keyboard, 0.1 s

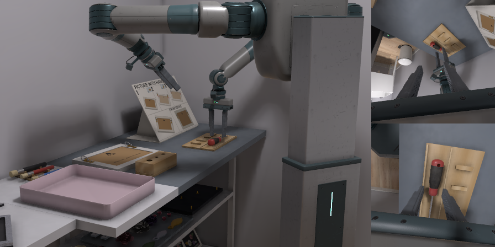R 149 529 2219, 0 100 0, -89 0 46, 49. L -49 291 2079, 61 75 27, -41 0 91, 56. Base. Camera 580, 0 21 98, 100 0 0

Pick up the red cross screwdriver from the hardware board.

R> f5
